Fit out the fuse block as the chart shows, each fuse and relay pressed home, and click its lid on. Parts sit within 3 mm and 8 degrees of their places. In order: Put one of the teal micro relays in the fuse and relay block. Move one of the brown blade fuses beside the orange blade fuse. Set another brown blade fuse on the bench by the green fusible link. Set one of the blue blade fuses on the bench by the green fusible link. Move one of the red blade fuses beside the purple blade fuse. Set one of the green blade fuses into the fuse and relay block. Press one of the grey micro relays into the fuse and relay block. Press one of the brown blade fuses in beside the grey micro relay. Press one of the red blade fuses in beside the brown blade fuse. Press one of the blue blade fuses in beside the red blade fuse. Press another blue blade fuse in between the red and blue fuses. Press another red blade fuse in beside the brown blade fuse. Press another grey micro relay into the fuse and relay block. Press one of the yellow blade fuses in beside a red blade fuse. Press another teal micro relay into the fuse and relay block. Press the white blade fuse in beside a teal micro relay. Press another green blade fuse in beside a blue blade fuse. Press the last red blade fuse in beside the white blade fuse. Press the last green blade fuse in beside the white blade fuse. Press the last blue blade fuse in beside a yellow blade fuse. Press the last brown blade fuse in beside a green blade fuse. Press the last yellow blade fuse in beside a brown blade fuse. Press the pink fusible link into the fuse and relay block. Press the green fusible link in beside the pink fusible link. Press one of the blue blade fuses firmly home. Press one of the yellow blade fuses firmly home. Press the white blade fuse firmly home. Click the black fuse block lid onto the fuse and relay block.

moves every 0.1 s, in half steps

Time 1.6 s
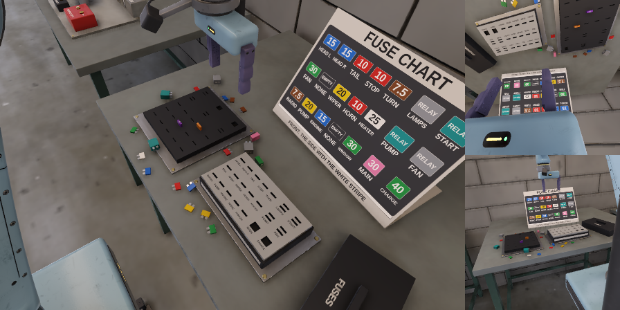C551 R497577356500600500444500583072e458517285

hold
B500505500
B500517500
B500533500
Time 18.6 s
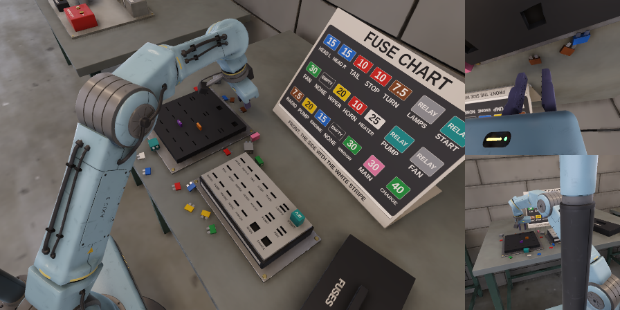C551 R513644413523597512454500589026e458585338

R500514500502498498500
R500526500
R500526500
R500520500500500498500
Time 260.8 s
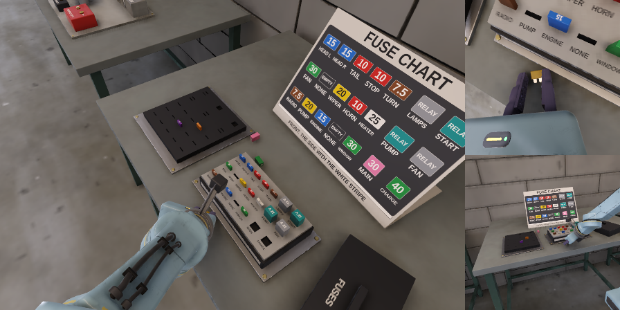C551 R493650326521574564594502466024e467560231

hold
hold
R500504500
R500496500
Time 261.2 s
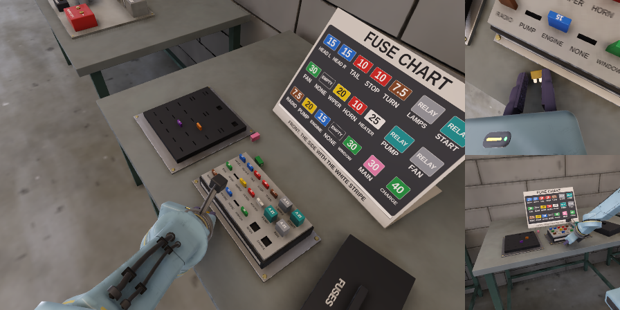C551 R493650326522574564594501467024e467560231

R498486500
R498474500
R500472500
R500480500
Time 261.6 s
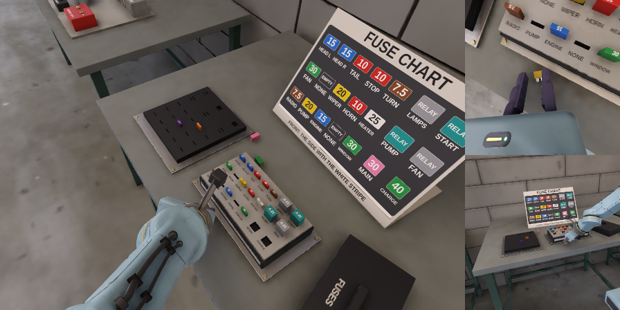C551 R492645326521574563594501466024e470560228

R500490500
hold
R500498500
hold
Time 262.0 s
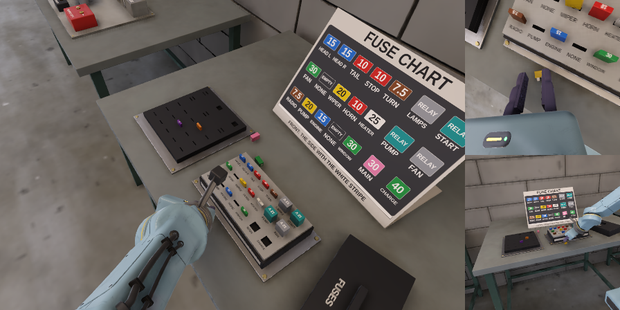C551 R492644326521574563594502466024e470559227

hold
hold
R502512498500504500500
R501524496500506498500
R500526498
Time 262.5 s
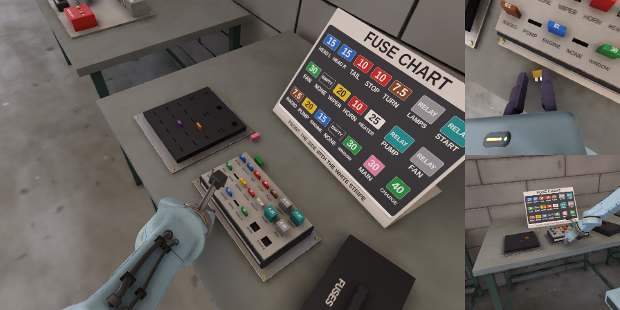C551 R492647325524574563593501464024e469560229

R500522500500502500500
R502514500
R500510500500500500497
R498506500
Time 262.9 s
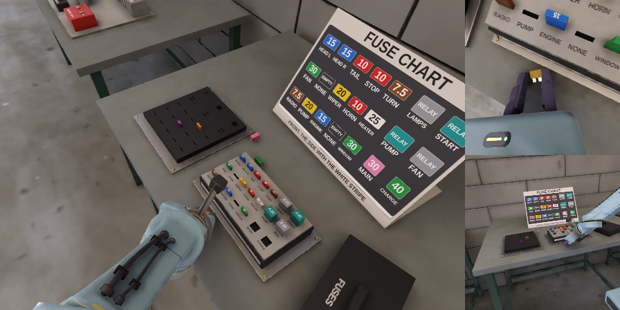C551 R493650326524574563593501464024e467560231

R496502500
hold
R498502500500500500495
hold
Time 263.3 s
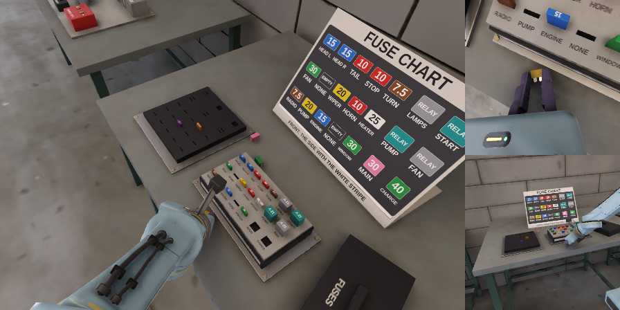C551 R492650326524574563593501463019e467560231

R498502500498500500494
hold
R500502502
R500502502500500500506
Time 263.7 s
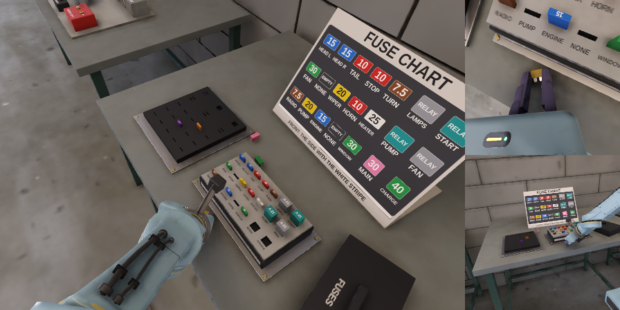C551 R492650326524575562593501463018e467560231

hold
hold
hold
R498486502500504500500
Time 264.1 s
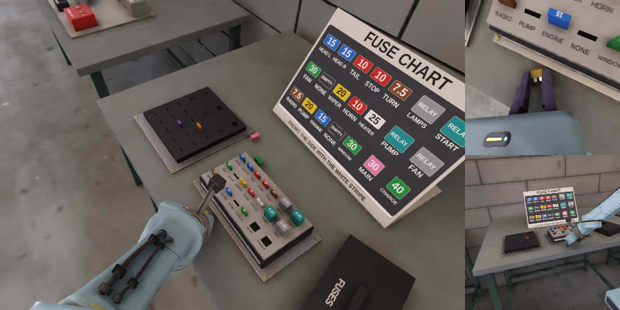C551 R492650326524574562593501463018e467560231

R494472503500512500500
R487472506500532500500
R479482511500548500500
R474488515500560498500
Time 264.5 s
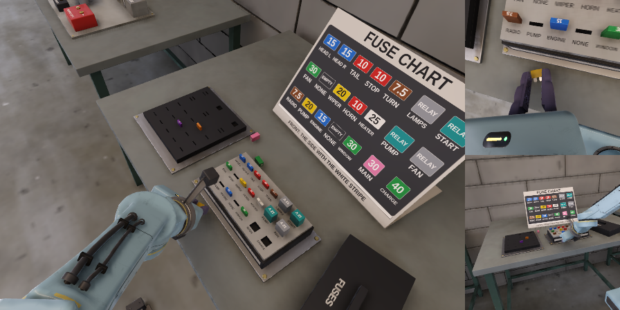C551 R489645327537575555583501444018e465561231

R470490518500568498500
R462494521500572500500
R460498521500574500500
R461500523500574498500
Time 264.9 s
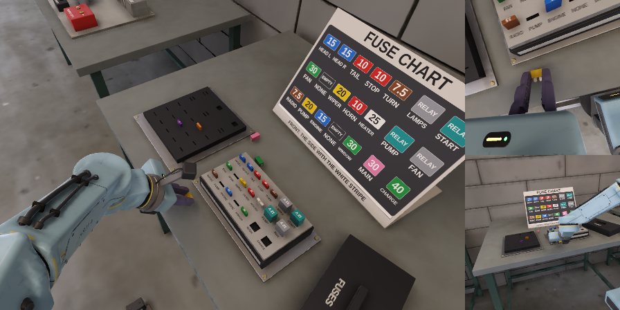C551 R481643332562575525536501407018e454566245

R461500523500574498500
R461502523500574500500
R461506525500576500500e447570589
R463510525498570500500e456576586
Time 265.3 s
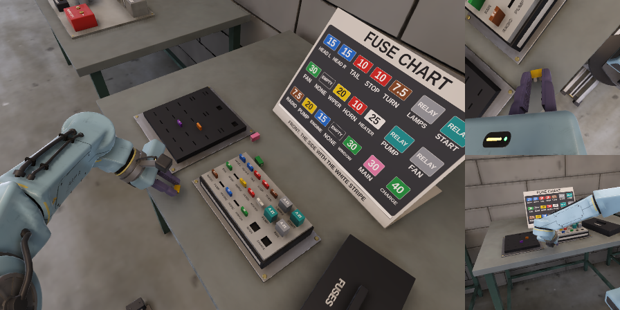C551 R472644337566574488481501402018e442579263

R465516523498562500500e472574580
R474518519500548500500e484560562
R487520510500524500500
R496514500
